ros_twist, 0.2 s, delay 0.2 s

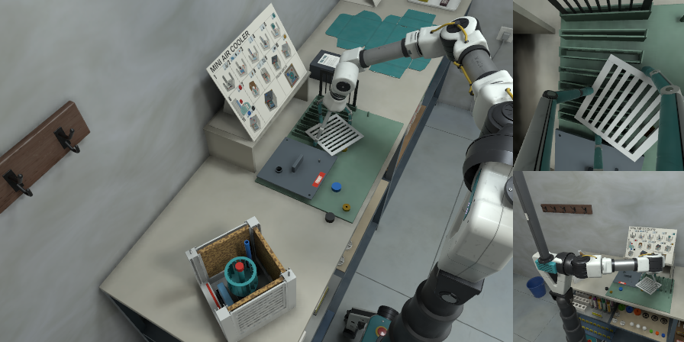R 563 -525 39, 25 -13 -96, -86 42 -28, 132, tips 0 -18 200, 87 49 198, -86 49 198. Base. Camera 148 586 1217, 36 -52 -78, -87 -49 -7

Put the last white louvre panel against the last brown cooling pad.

twist: {linear: {x: -0.003, y: -0.002, z: 0.022}, angular: {x: 0.00, y: 0.00, z: 0.00}}
gripper: {position: 0.117}
thumb: {thumb_x: 0.000, thumb_y: 0.000, thumb_z: 0.000}
index: {index_x: 0.000, index_y: 0.000, index_z: 0.000}
middle: {middle_x: 0.000, middle_y: 0.000, middle_z: 0.000}
cmd_vel: {linear: {x: 0.000, y: 0.000}, angular: {z: 0.00}}
